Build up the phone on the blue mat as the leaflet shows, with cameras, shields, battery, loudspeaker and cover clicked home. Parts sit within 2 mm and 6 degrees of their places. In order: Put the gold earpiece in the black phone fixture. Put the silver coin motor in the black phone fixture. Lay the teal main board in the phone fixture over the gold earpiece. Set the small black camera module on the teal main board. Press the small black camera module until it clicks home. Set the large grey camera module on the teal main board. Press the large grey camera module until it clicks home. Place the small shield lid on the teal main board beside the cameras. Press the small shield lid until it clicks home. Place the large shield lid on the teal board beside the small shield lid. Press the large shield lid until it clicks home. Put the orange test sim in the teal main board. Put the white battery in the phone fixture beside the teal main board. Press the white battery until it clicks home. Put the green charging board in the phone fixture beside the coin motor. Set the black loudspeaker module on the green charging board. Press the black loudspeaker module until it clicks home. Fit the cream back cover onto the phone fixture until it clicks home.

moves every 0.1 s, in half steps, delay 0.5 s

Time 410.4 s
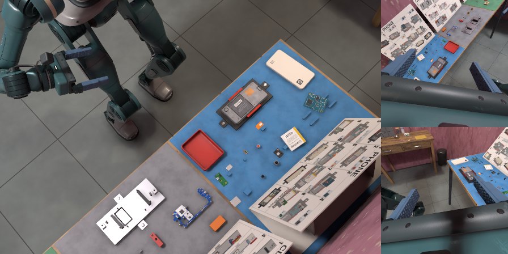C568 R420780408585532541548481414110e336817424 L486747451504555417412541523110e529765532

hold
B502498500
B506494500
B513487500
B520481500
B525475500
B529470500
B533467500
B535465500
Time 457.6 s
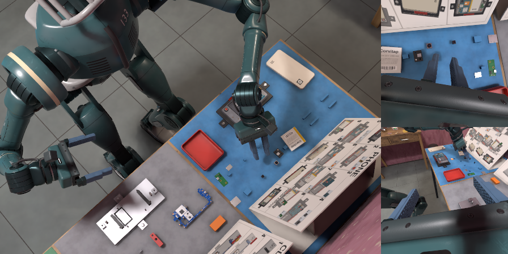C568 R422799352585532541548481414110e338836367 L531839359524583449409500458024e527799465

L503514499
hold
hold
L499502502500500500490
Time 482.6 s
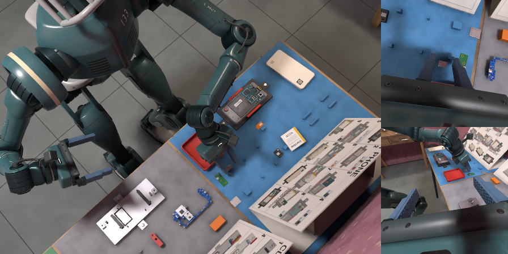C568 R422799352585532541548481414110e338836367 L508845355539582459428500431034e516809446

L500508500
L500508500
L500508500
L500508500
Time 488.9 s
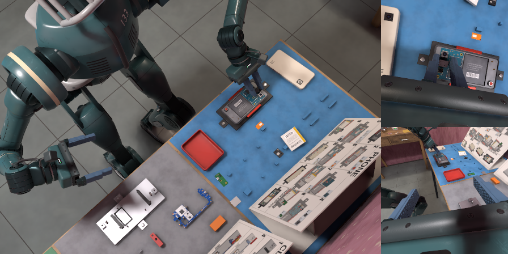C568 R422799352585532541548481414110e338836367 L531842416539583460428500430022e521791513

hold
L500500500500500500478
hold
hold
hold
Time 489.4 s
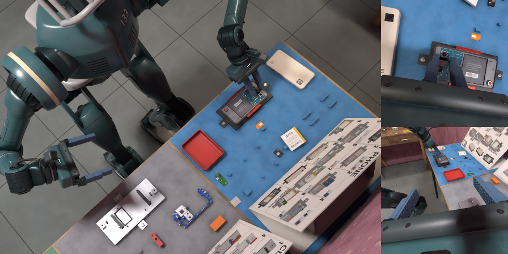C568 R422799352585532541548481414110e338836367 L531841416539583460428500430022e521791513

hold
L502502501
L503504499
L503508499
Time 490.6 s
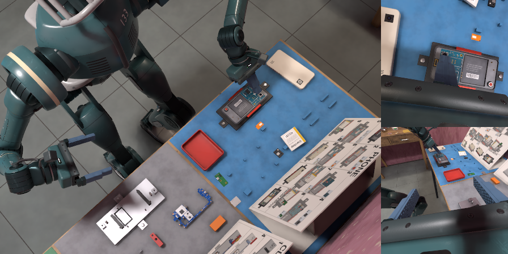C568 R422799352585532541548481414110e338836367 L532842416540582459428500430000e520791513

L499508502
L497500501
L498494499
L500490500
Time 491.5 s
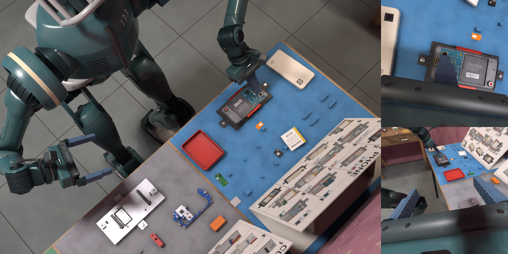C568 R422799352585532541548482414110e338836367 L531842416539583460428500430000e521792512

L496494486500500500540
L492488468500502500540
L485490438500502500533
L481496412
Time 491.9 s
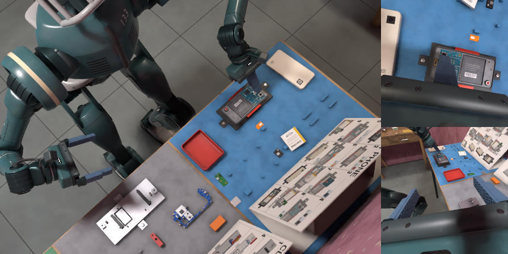C568 R422799352585532541548481414110e338836367 L531840416539583460428500430000e521791513

L477500398
L477500396500502500500e513534384
L476500395e506524386
L476500395498502499500
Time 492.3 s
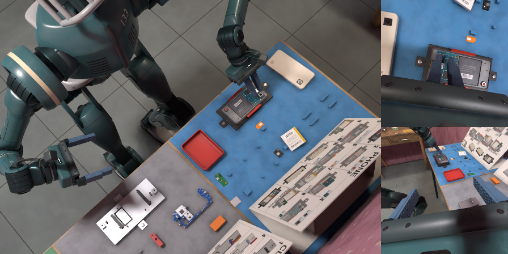C568 R422799352585532541548481414110e338836367 L530839413539583459428500431017e522793509

L476500395
L477500398
L476500395500502500500
L476502395
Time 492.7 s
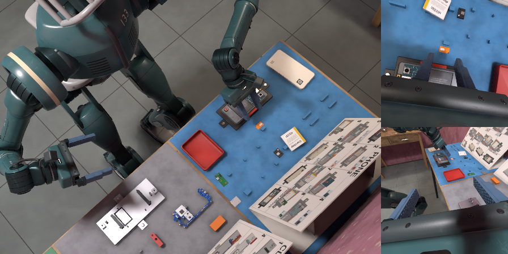C568 R422799352585532541548482414110e338836367 L527838396539583459427500431041e526802487

L476500395498502499500
L477500396498504499500
L477502396
L476506400
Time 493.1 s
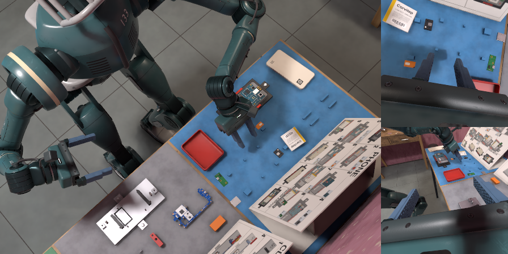C568 R422799352585532541548481414110e338836367 L521838371538583459427500432041e524805464

L480512413
L486518434498502499500
L495524465
L500524487
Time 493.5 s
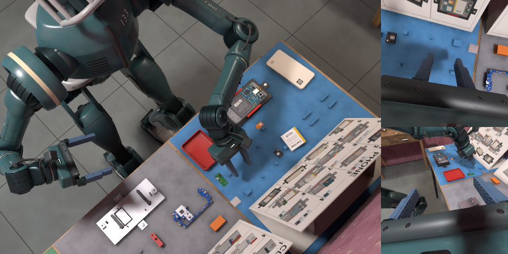C568 R422799352585532541548481414110e338836367 L516839349538583458425500433041e517805443

L502518501
hold
hold
hold
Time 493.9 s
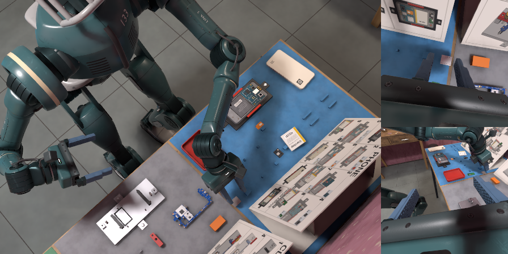C568 R422799352585532541548481414110e338836367 L512841330537583458425500434041e507802427

L500502500500500500490
L500504500
L502508501
L502508501
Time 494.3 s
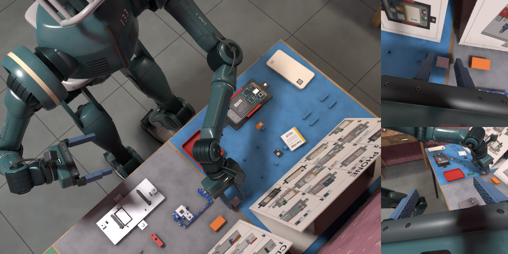C568 R422799352585532541548481414110e338836367 L511844329537582457425500434041e505803426

L502508501
L500508500
L500508500
L500508500
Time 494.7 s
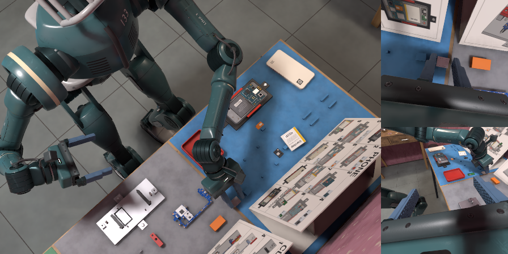C568 R422799352585532541548481414110e338836367 L511845329537582457424500434032e505803426

L500506500
hold
L500502500
hold
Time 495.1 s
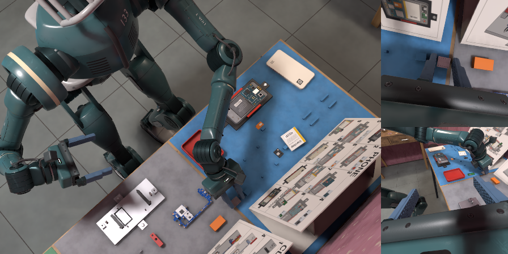C568 R422799352585532541548481414110e338836367 L512846329537582457425500434031e505804426

hold
hold
L500500500500500500492
hold
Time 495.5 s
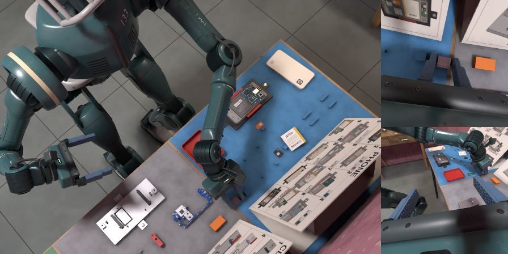C568 R422799352585532541548481414110e338836367 L512848329537582457425500434031e505804426

hold
hold
L500500500500500500497
hold
hold
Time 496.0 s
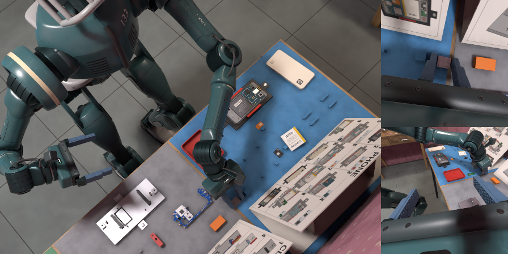C568 R422799352585532541548481414110e338836367 L512848329537582457424500434026e505805426

L498482499
L498466506
L503456530
L510460560
L515472583500498500500
L514486593
L514496599
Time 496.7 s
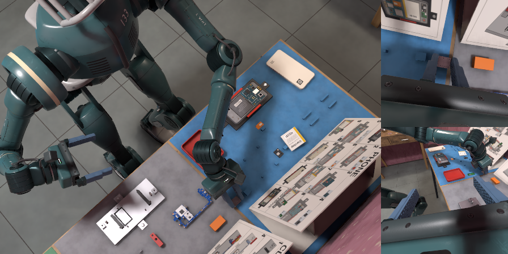C568 R422799352585532541548481414110e338836367 L512847329537582457425500434026e505804426

L514500599502498501500
L514502599
L514504599501498503500
L516504600
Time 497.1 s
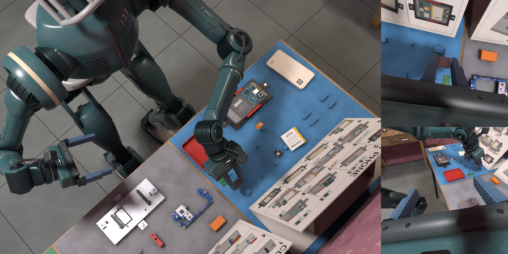C568 R422799352585532541548481414110e338836367 L513838342538582457425500434026e513803435

L514502599500498500500
L514502599
L514502599502498501500
L514502599502496501500
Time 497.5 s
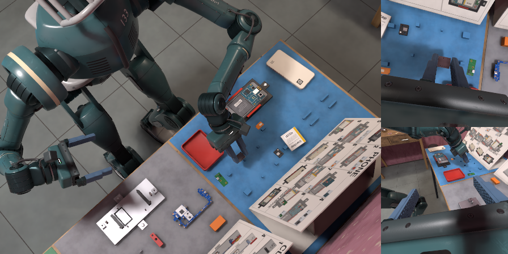C568 R422799352585532541548482414110e338836367 L516838363538582457425500433026e521806453

L514502599
L514502597e494460608
L513502595
L511504582502498501500
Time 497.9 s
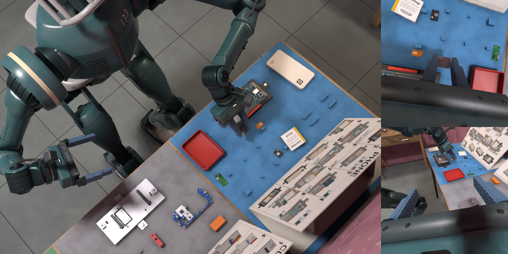C568 R422799352585532541548481414110e338836367 L519838384538582458426500433026e525806473

L509506562
L505512537
L503514518
L501510504
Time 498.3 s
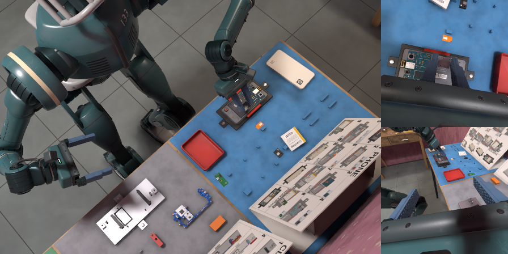C568 R422799352585532541548481414110e338836367 L522838404539582459427500431026e525800495

hold
L500502500
hold
hold
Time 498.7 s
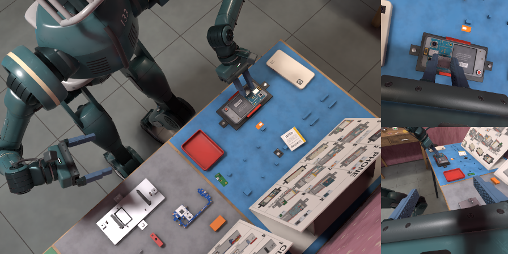C568 R422799352585532541548481414110e338836367 L523840416539583459428500431026e521793510

L500504500
L500506500
L500506500
L500504500
L500504500
L500504500
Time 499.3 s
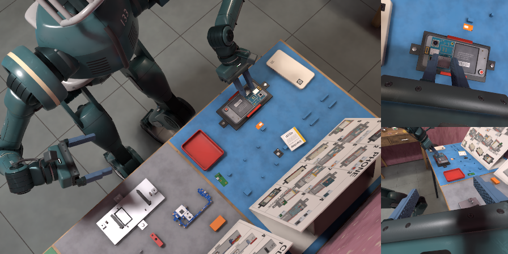C568 R422799352585532541548481414110e338836367 L524841416539583460428500431026e521793511

L500504500
hold
L500504500
hold
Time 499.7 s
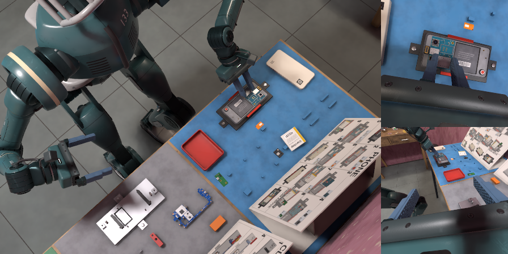C568 R422799352585532541548481414110e338836367 L523842416539583460428500431026e521793511

L500500500
hold
hold
hold
hold
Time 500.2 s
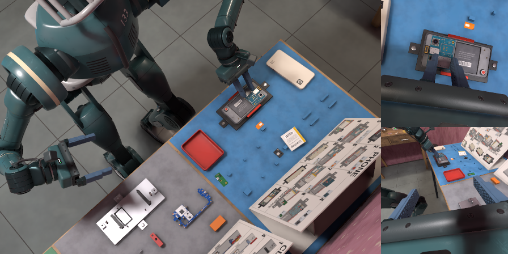C568 R422799352585532541548481414110e338836367 L523842416539583459428500431026e521794511

hold
L500500500500500500504
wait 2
L500498500
L500496500
L500492500
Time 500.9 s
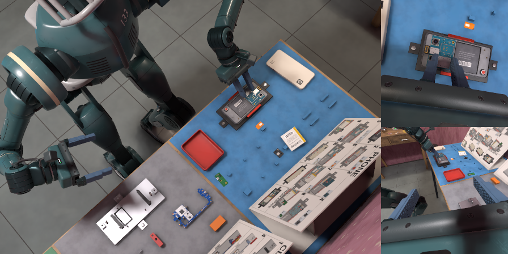C568 R422799352585532541548481414110e338836367 L523843416539583460428500431026e521794511

L500490500
hold
hold
hold
L500500500500500500470
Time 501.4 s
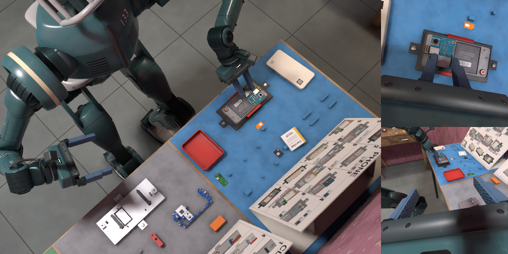C568 R422799352585532541548481414110e338836367 L523842416539583460428500431030e521794511

hold
hold
hold
hold
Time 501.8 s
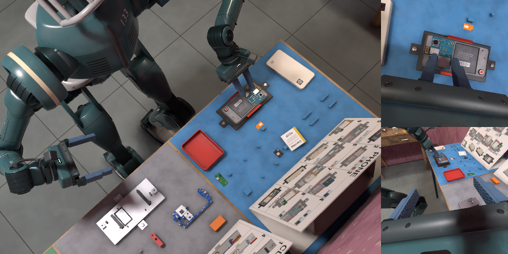C568 R422799352585532541548481414110e338836367 L523841416539583460428500431030e521793511

hold
L501502498
L504504495
L504508495
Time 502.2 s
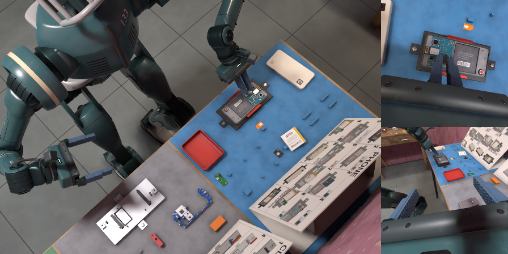C568 R422799352585532541548481414110e338836367 L523841416539583460428500431010e521793511

L503510497
L502510501
L500512500
L500514500
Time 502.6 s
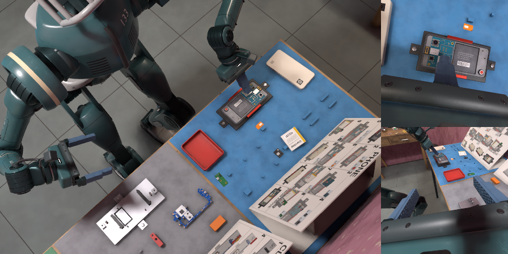C568 R422799352585532541548481414110e338836367 L524841416539583460428500431000e521793511

L500518500
L502518501
hold
L502514501
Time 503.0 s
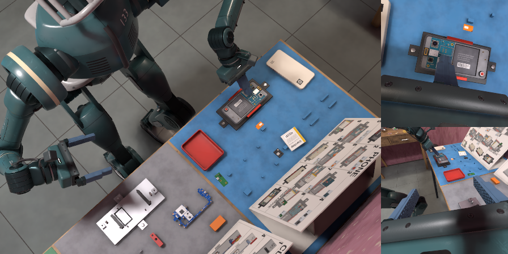C568 R422799352585532541548481414110e338836367 L524842415539582459428500431000e521794510

L502508501
L502502501
L502494501
L500490500
L500486500
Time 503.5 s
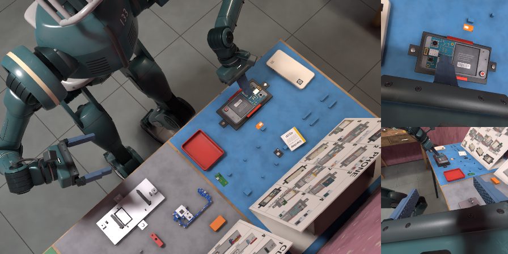C568 R422799352586532541548481414110e338836367 L524842415540582459428500431000e521794511

L500490500
hold
hold
hold
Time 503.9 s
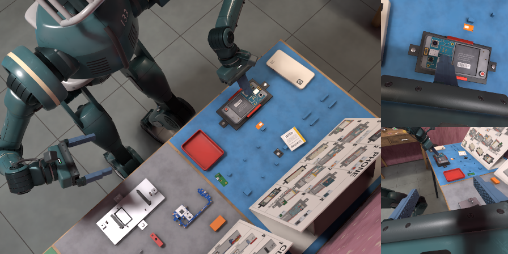C568 R422799352585532541548482414110e338836367 L524842415539583460428500431000e521794510

L504494493505500504500
L511490485510500509500
L518492472516500516500
L522500465523500520500
